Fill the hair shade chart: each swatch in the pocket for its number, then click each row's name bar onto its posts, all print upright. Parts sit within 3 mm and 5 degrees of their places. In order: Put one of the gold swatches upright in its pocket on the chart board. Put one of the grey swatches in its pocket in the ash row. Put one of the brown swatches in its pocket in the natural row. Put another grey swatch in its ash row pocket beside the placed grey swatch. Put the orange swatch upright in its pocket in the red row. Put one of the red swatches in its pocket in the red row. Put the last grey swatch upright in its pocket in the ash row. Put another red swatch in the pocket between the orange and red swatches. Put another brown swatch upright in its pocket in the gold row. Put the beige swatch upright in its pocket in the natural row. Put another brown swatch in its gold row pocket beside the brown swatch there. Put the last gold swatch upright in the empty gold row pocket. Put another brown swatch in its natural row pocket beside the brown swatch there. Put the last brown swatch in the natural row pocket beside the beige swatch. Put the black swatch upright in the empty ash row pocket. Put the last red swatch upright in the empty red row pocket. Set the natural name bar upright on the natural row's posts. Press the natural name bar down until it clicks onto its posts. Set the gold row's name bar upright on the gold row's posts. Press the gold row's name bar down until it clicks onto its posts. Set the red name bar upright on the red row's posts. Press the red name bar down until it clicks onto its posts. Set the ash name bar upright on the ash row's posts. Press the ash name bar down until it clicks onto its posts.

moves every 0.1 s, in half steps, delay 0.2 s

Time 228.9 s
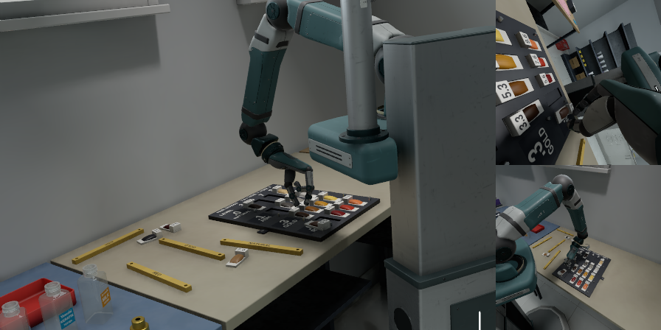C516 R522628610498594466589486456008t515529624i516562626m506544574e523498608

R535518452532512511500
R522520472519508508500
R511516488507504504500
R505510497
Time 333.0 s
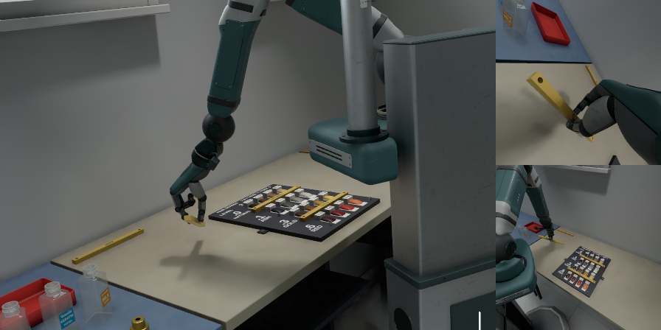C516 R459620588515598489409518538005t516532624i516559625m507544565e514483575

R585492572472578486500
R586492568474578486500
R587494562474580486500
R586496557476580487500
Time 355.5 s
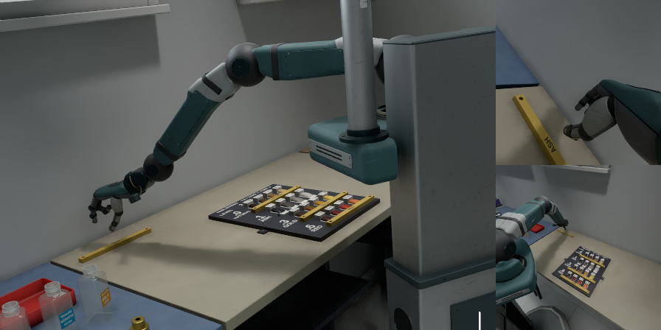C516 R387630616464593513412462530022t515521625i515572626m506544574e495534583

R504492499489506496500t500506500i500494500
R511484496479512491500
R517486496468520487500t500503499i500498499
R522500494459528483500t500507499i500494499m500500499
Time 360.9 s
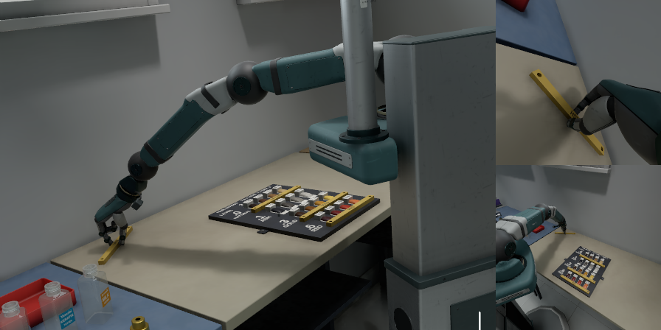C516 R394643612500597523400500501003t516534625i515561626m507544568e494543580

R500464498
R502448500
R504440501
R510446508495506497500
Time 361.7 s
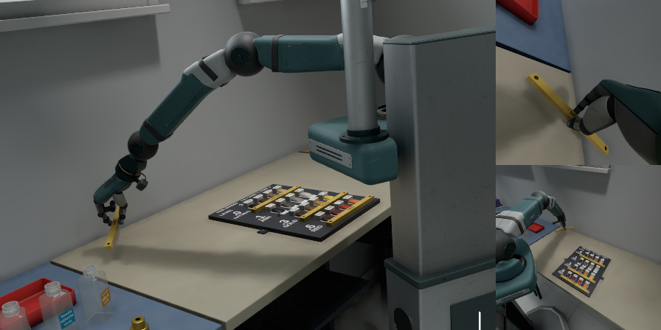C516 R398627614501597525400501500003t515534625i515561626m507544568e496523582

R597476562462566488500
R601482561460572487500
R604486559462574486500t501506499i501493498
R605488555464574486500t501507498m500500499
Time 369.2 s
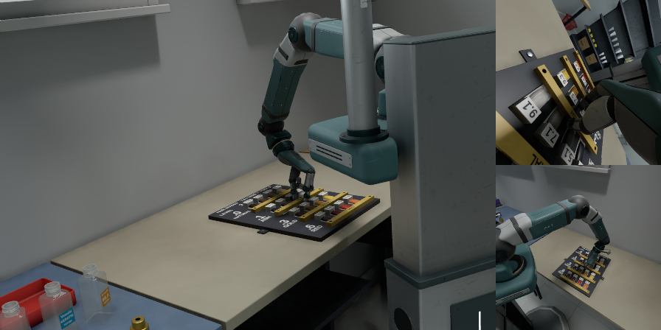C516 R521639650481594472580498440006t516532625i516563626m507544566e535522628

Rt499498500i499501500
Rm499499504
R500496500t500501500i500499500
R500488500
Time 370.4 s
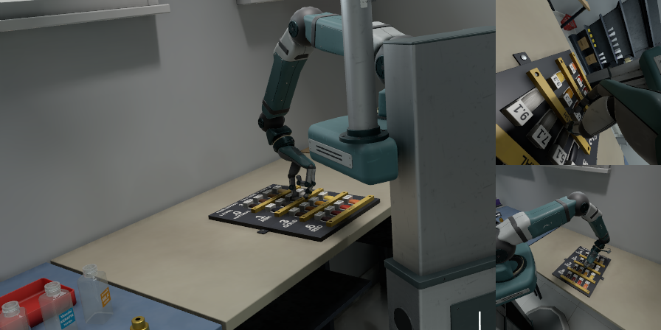C516 R522636649481594472580498440010t515529624i515565625m506543574e535519627

Rt500505500i500495500
Rt500504500i500495500
Rt500504500i500495500
Rt500505500i501494500
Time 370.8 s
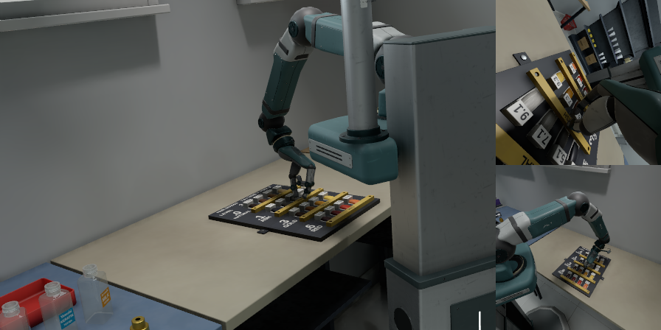C516 R522636649481594472580498440001t515535624i516559626m506544574e535519627

Rt500505500i501494500
Rt500505500i501495500
Rt500503499i500496499
Rt501508497i501491497m500500499
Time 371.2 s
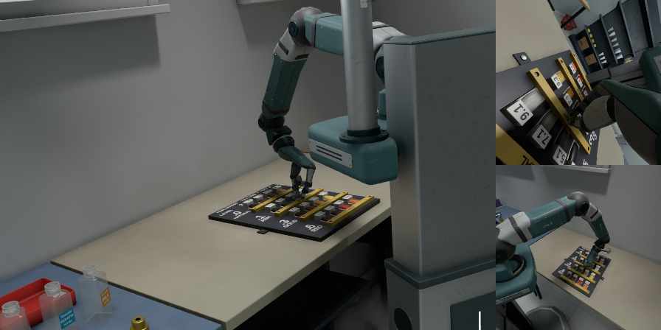C516 R522636649481594472580498440000t515540625i516553626m506544574e535519627

R500502500t501507498i501492498m500500497
R500504500t501504499i501495499
R500508500m500500497
R500512500m500500497
R500514498t500505498
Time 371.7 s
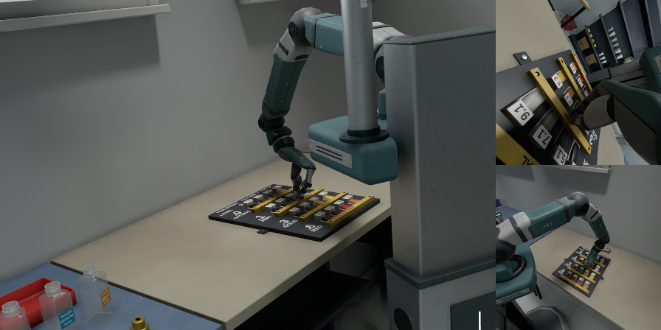C516 R522636649481594472580498440000t515540625i517551626m506544571e535520627

R500516498t501509497i501491497
R501520496t502513495i502486494m500500497
R501524494
Rm500500497
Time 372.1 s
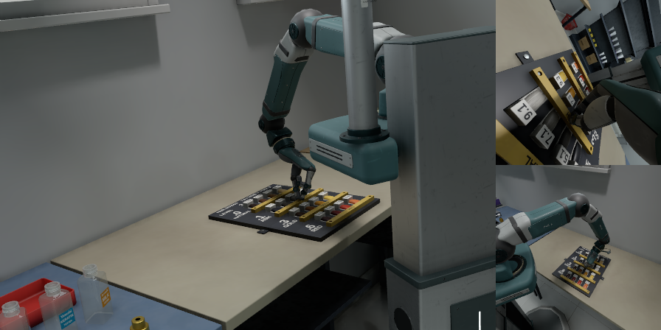C516 R522637650480594472580499440000t512542624i517552626m506544568e535520628

Ri503486495m500500497
Ri503485495
R500522492t504513496m500501498
R499520494
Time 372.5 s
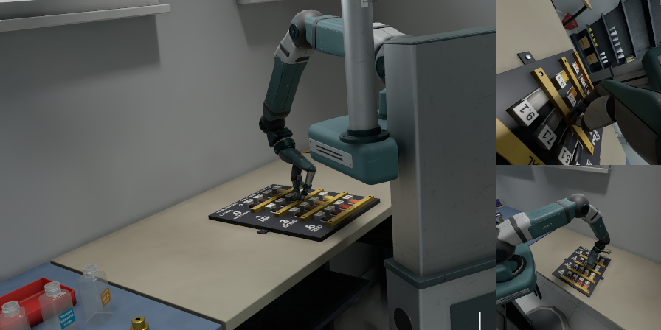C516 R522638650480594472580499440000t512542623i518552626m506544565e535521628

R497512495m500501499
R497502497
R497490497
R497480497
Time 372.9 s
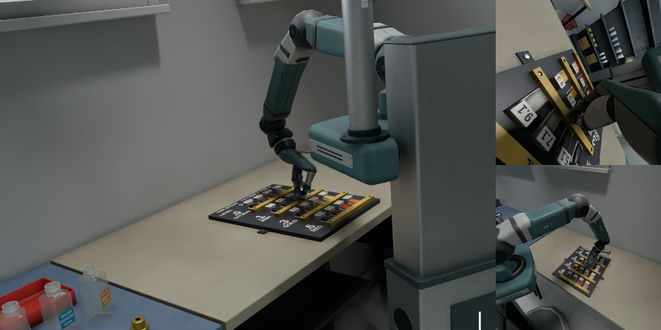C516 R522638649480594472580498440000t511544623i520549625m506545563e535521628

R498474500t505503498i498495497m500499502
R500474498t505490501i497510501m500499506
R497472493500498500500t504482501i496521501m500499510
R491468484500496500500t504484501i497521501m500500509
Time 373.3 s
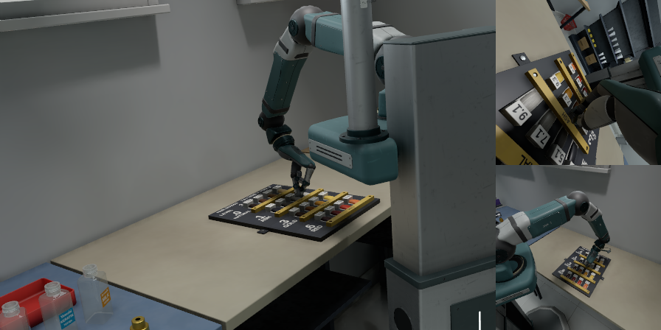C516 R522633649481594472580498440000t511541623i518549625m506544565e535516626

R483462466500492500500i498514500
R474458449500488500500
R468456432500482500500m500500501
R465458423498478500500
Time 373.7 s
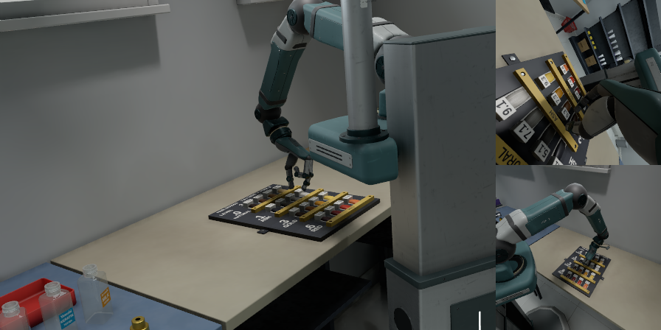C516 R518624642483594471583499445016t515525624i515569626m506544574e533507621

R464462419498478500500
R467468417500476500500
R471474424498478500500
R477480434498480500500
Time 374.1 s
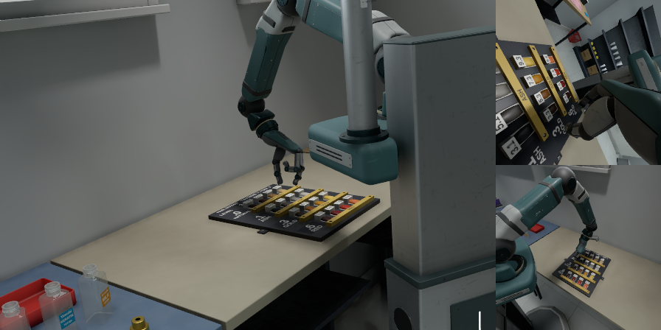C516 R510616624488594469592499460017t515524624i515569626m506544574e526496608

R484492452498484500500
R490502469500490500500
R497504487
R500500498498498500500
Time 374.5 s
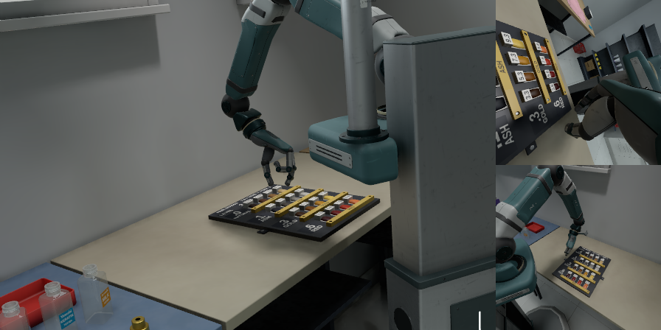C516 R506614613492594467596498471017t515524624i515569626m506544575e521492600

R502500502
hold
hold
hold
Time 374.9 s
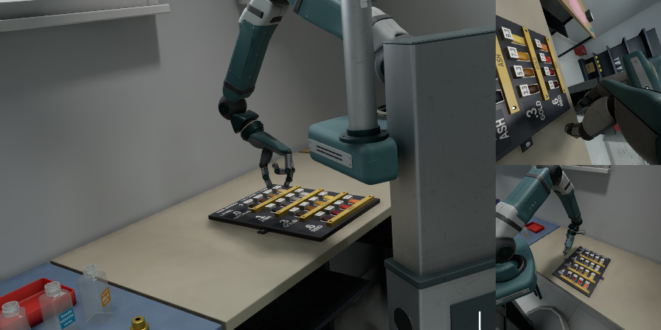C516 R506614612492594467596498472017t515524624i515569626m506544575e521492600

hold
hold
hold
hold
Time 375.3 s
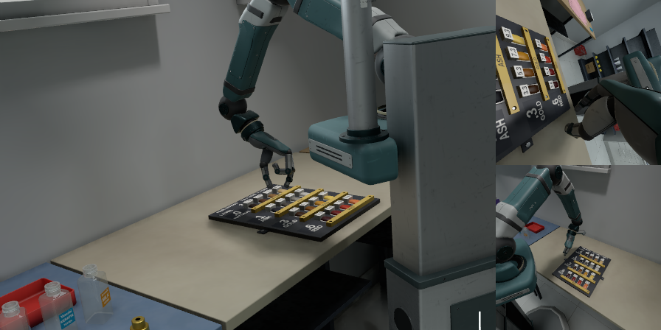C516 R506614612492594467596498472017t515524624i515569626m506544575e521492600

hold
hold
hold
hold
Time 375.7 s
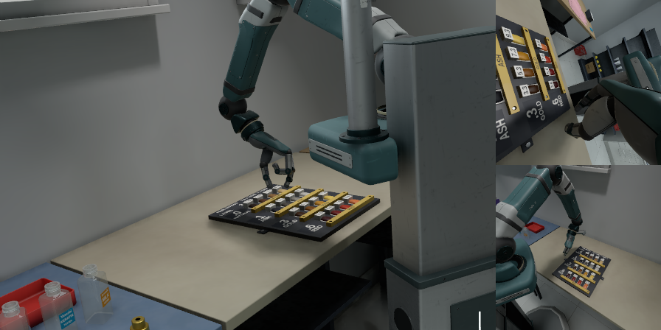C516 R506614612492594467596498472017t515524624i515569626m506544575e521492600

done
